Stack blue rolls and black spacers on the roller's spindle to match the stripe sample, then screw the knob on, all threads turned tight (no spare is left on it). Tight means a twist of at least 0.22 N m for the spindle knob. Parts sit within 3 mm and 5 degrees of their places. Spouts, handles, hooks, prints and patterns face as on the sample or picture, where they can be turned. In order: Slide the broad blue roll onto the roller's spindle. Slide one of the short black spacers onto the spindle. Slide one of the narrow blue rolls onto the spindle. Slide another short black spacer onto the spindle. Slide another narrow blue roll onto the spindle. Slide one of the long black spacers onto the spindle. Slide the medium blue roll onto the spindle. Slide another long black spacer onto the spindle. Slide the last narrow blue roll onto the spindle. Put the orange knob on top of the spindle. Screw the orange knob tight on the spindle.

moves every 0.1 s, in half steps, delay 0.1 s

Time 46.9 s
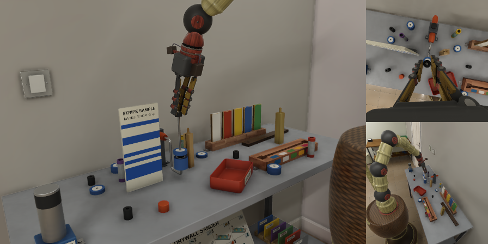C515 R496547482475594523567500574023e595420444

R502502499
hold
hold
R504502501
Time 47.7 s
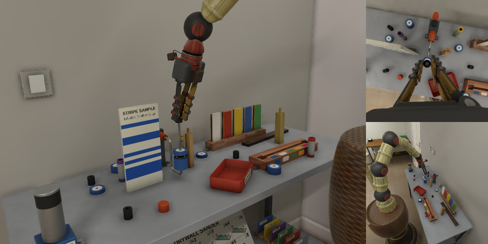C515 R496554482475594523567500574023e592422445

R504566501
R504566501
R504560499
R504548499
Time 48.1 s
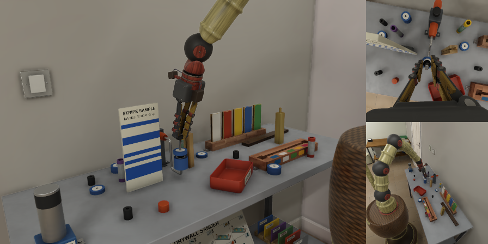C515 R496568483475594522567500574023e586427447

R504538499
R504522501
R504512501
hold
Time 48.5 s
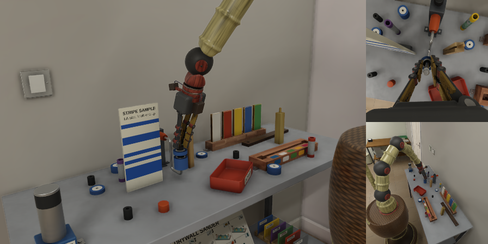C515 R496576482475594522567500574023e581432449

hold
R502498499499500498515
hold
hold
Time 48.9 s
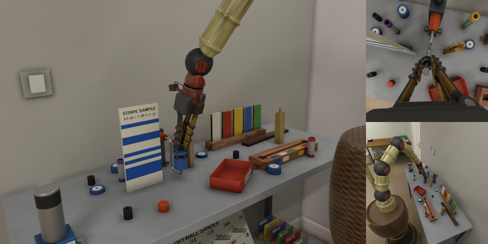C515 R496576482475594522567500574023e581432449

hold
hold
hold
hold
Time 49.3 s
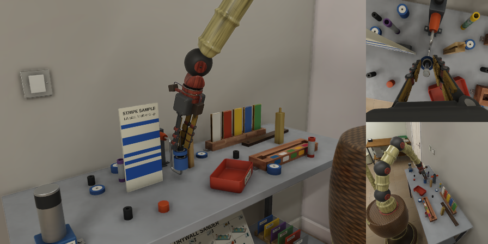C515 R496576482475594522567500574038e581432449

hold
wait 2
R512494492
R524492482
R544484474501498502500
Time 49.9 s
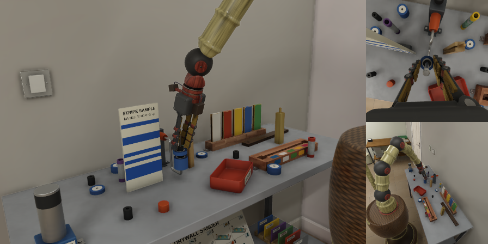C515 R497576481475594522567500574038e582431448

R558474472
R564466489500502500500
R559462513500506500528
R546456549500512500500
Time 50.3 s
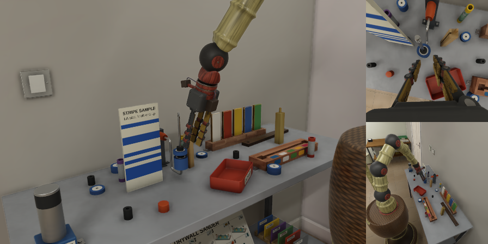C515 R509571478474594523567500574038e593424445

R535452573499516498500
R523452589499518498500
R517456595502520499500
R512462599502518499500
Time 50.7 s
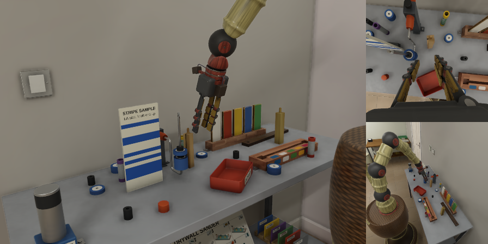C515 R515562491477594525574501567049e598421449

R508472602502518499500
R508496600502518499500
R505522592502516499500
R505552578502512499500
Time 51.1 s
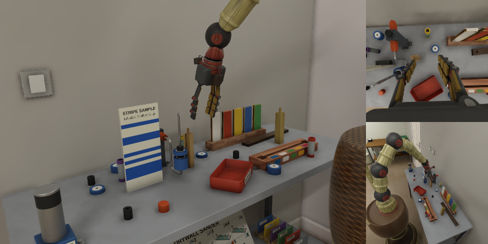C515 R517558513481594528583500556066e598422457

R505572563502510501500
R507588544502508501500
R505594530
R505592515502502501500
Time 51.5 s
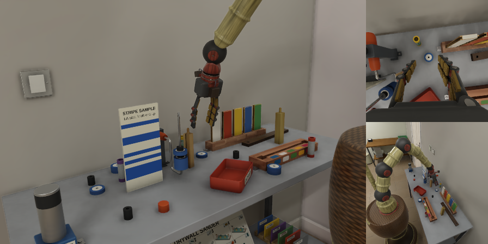C515 R517573527483594530587500550066e590431467

R503582510
R503566503
R502550501
R502532499
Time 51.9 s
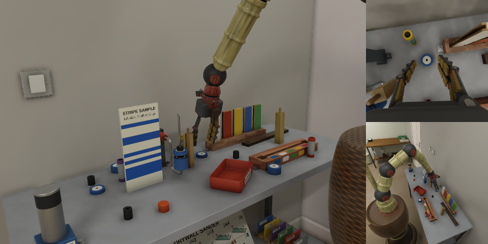C515 R517592530483594530587500549066e581444474

R504518499
R502506499
hold
hold
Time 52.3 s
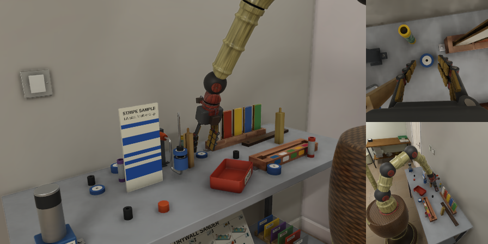C515 R517596530483594530587500549066e581446475

hold
R502504501500502500500
R499510504
R498518507
R499520509500500500475
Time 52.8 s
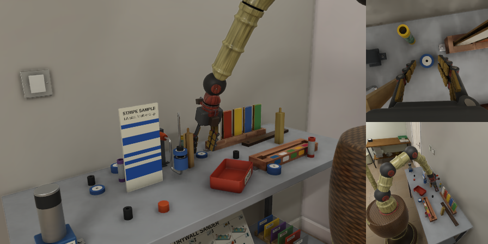C515 R517598531483594531588500548066e579449476

R500514506
R499506504501500502500
hold
hold
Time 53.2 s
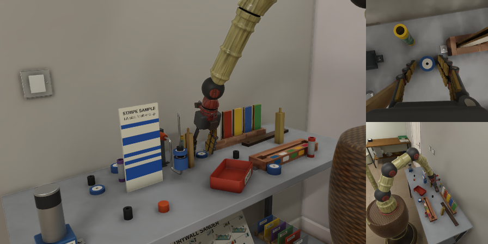C515 R516602532483594530588500548063e578451477

hold
hold
hold
hold
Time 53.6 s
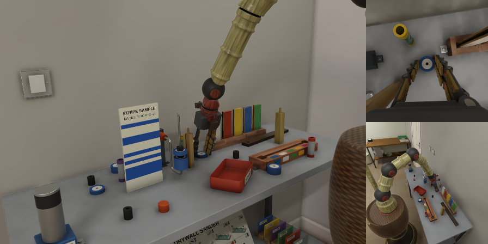C515 R516602532483594531588500548046e578451477

R504486499
R503470497
R501444498
R502424493
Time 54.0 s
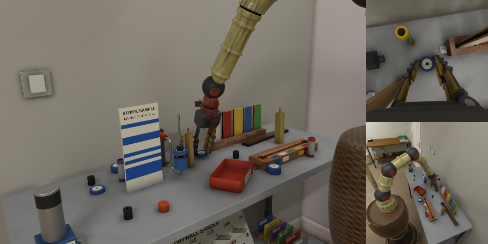C515 R516599532483594531588500548046e579449476

R499406490500498500500
R498400486
R494396479499496498500
R489398472498494499500
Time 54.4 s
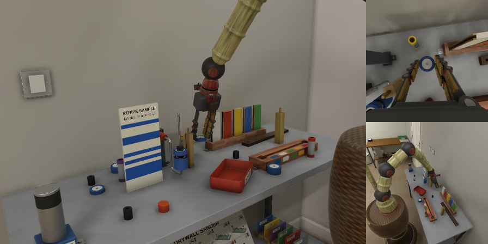C515 R515581530483593531587500549046e585437471

R486402462498492501500
R482406455500492500500
R481412443500490500500
R476420434500488500500
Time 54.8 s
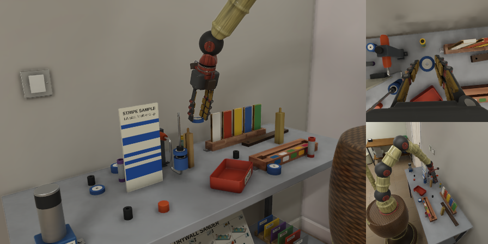C515 R511558521481593530584500554046e595423459

R471432427498486501500
R469442420498484499500
R467454414498482499500
R467462412500482500500
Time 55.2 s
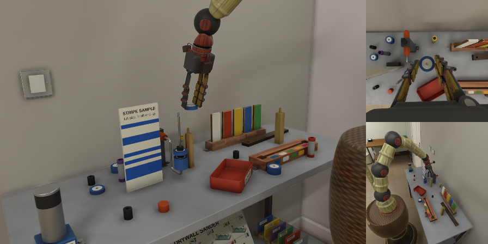C515 R505544504478594528578500563046e599418450

R468474418498484501500
R473482427498486501500
R478492442498488501500
R485502457498490501500
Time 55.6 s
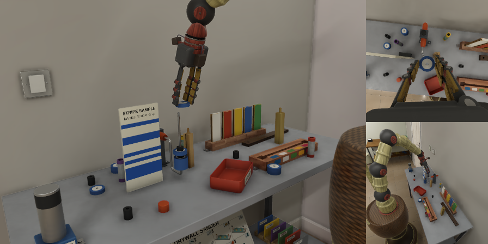C515 R498540487476594525570499571046e599417444

R492508473
R498510488501496502500
R503504495501498502500
R504498499
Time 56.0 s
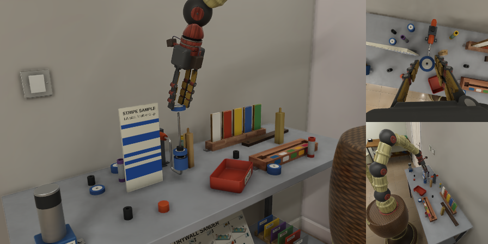C515 R496542482474594524567500574046e598418443

hold
hold
hold
R502498501
R502500501
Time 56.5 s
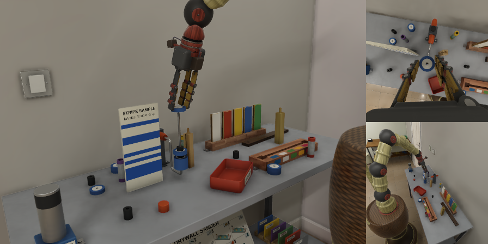C515 R496542482474594524567500574046e598418443

R502504501
R502506499
R504508499
R504508499
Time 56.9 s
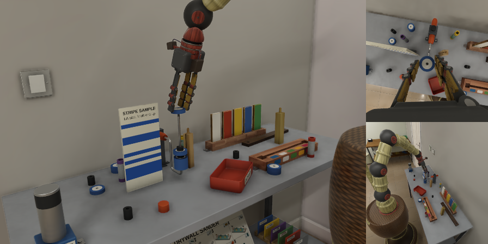C515 R496544482474594524567500574046e597418444

R504508499
R504508499
R504508501
R502508501
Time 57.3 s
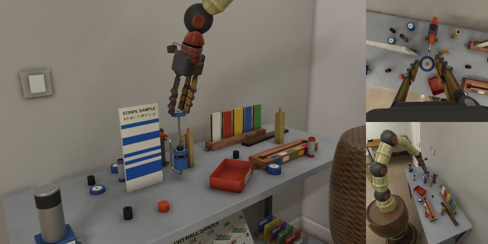C515 R496546482474594524567500574046e596419444

R502508499
R504504499
hold
hold
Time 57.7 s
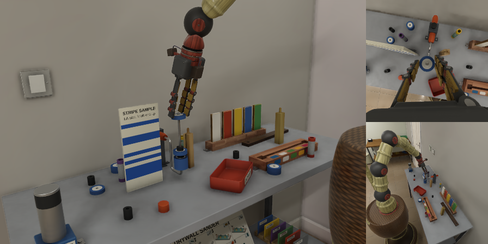C515 R496548482474594524567500574046e595420444

R504504501
R502516501
R502536499
R502552499
R504568499
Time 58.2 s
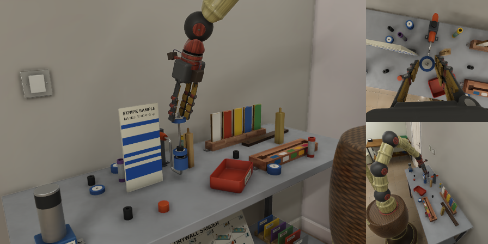C515 R496553482474594523567500574046e593421445

R504572501
R504562501
R504548499
R504530499
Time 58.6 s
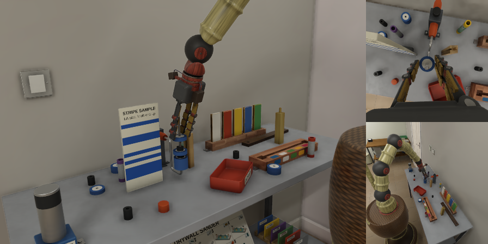C515 R496569483474594523567500574046e584429447

R506518498
hold
hold
hold
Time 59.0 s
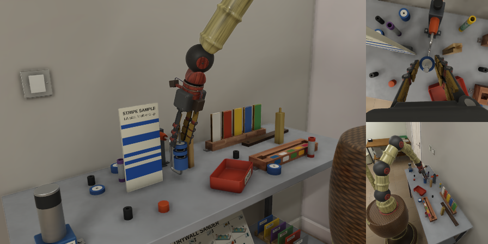C515 R496573482474594524567500574046e583430448

R502500501499500498516
hold
R504500499500500500500
hold
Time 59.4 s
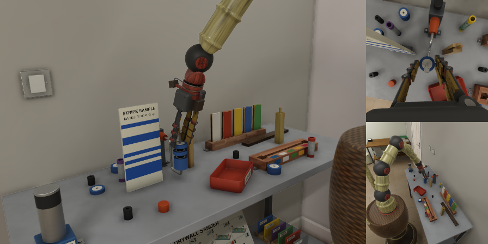C515 R496574482475594523567500574052e582431448

hold
hold
hold
hold
R510494493
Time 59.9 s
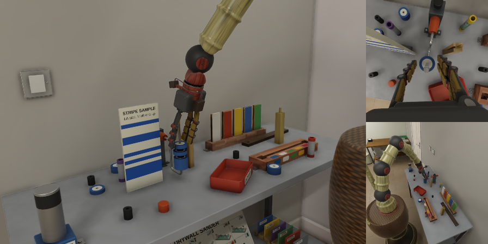C515 R496573482474594523567500574062e582430448

R519492481500498500500
R534490460500492500500
R542490439500488500500
R532494421501484502500
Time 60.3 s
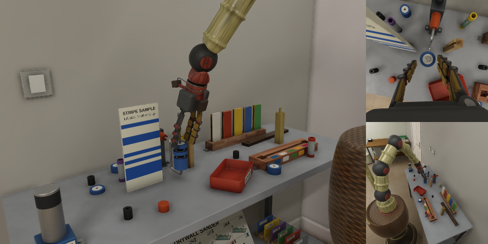C515 R501572476474594523564500577062e587427444

R512502409500482500480
R486512406499480498500
R462518409500478500500
R446522418498478501500
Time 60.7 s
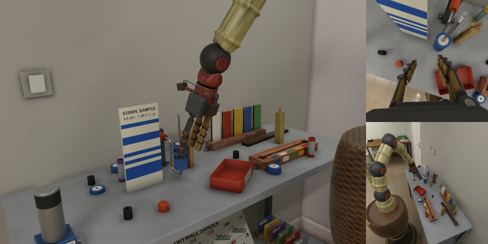C515 R502573459471593520555499584062e588427438

R437522425498480501500
R433522431499482502500
R431522431499484502500
R429524434499484502500
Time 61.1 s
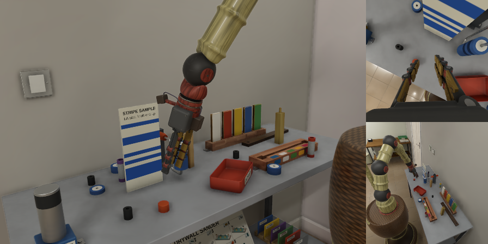C515 R488579442468594516542499591042e578433431

R431528438499486502500
R436532448499488502500
R445530456499490502500
R457528469499492502500
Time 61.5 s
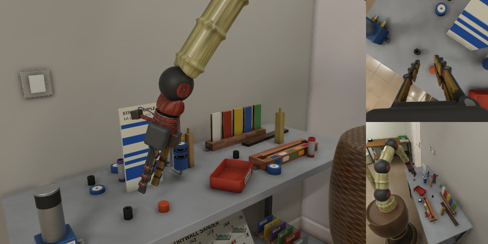C515 R472587427467594512531499595042e564445424

R469524480499494502500
R483520493
R493512498
hold
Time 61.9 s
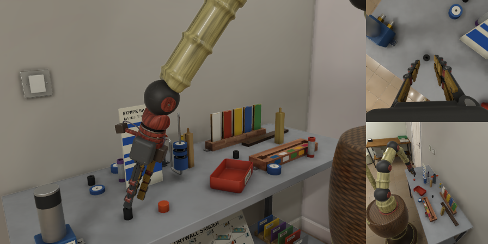C515 R465592424466593510528499596042e560449423

R502498499
hold
hold
R499506502
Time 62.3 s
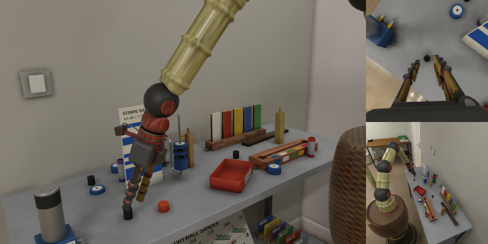C515 R465593423465593510528500596042e560450423

R495516504
R490528503
R489530504500500500475
R492524502
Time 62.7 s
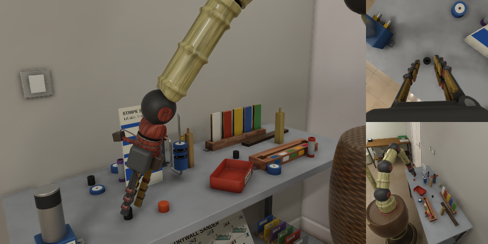C515 R463598424466593510528500596042e557453423

R496512501
R500502500
hold
hold
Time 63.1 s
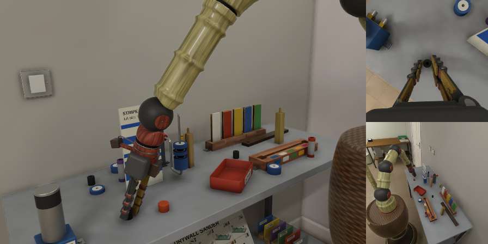C515 R461601424466593510528500596023e555457423

hold
hold
hold
R504484501
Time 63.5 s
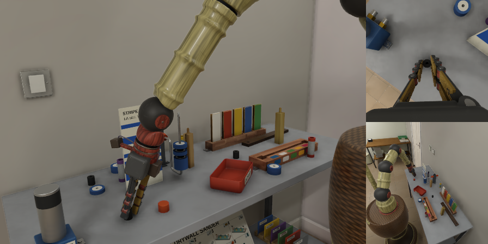C515 R461601424466593510528500596022e555457423

R505470503
R510446512500504500500
R520428523500506500500
R526416538500508500500
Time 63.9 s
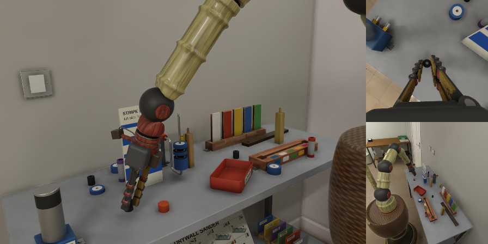C515 R462594426465593511530500596022e557453424

R532414549500510500500
R537418558499512498500
R540422561501514498500
R543426564501516498500
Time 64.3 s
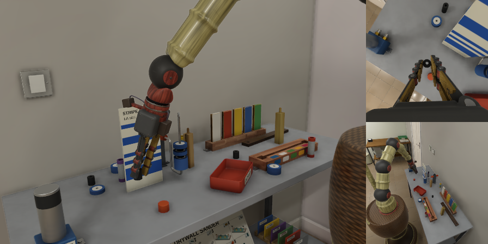C515 R470574439467593513538500592022e570437430

R543428566502516499500
R546430569500516500500
R547432571500516500500
R547434571501516498500
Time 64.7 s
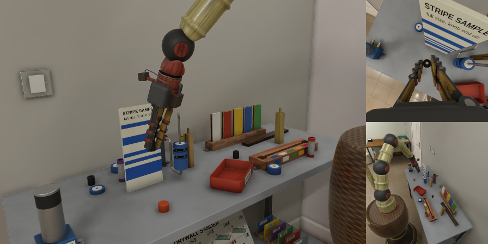C515 R478561452468593516547501588022e579429434

R547438571501516498500
R547438571502518499500
R547440571502518499500
R543446566501516498500
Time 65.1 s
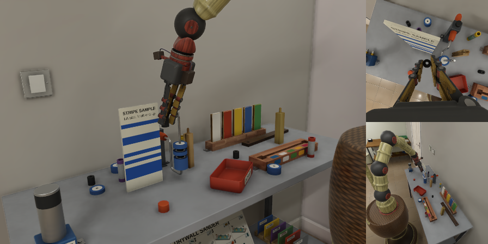C515 R488548467470593521558500582022e591421439

R537458560499514498500
R532472549500512500500
R526482538502510499500
R518494524502506499500
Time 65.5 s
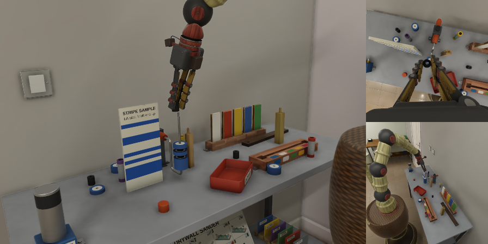C515 R495541479473593523565501576022e598417442

R510502512
R505504503500502500500
hold
hold
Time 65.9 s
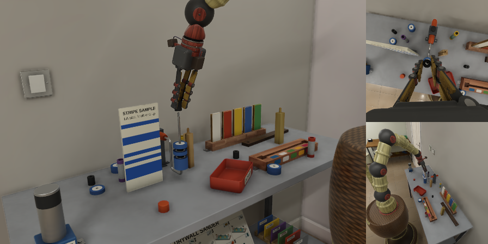C515 R496542482474593524567500574022e599417443

R504496501
R504496501
hold
hold
R502500499
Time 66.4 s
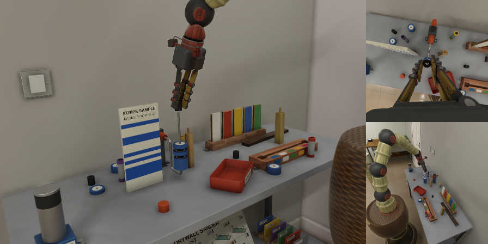C515 R497541482474593524567500574022e599417443

R502502499
R502506501
R504506501
R504508501
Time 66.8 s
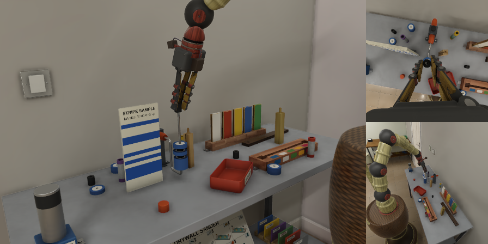C515 R496543482474593524567500574022e598417443

R504508499
R504508499
R502508499
R502508499
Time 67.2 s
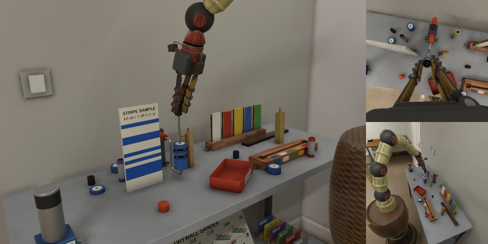C515 R496545482474593524567500574022e597418444

R504508501
R504506501
R502496499
R504496499
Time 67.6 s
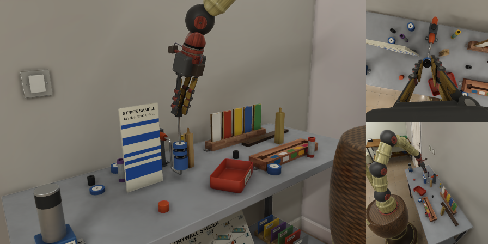C515 R496546482473593524567500574022e596419444

hold
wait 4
R504496501
hold
R504500501
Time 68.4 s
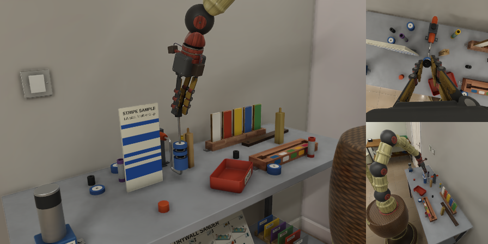C515 R496546482474593524567500574022e596419444

R504504501
R504504501
hold
hold
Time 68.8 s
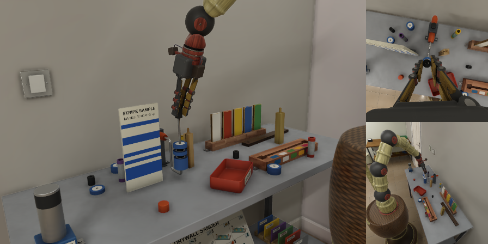C515 R497548482474593524567500574022e596419444

R504498499
R504504499
R502514499
R502530501
R502546501
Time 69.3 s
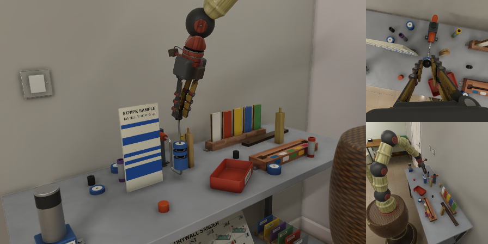C515 R497549482474593524567500574022e595420444

R504558499
R504562499
R504554499
R502542499
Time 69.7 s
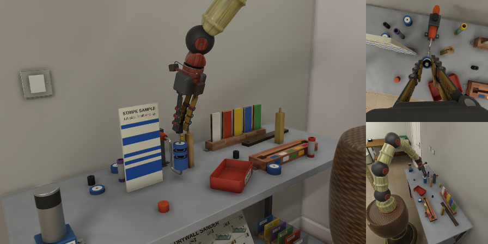C515 R496564482474594524567500574022e587426446

R504526499
R504514499
R504504501
hold
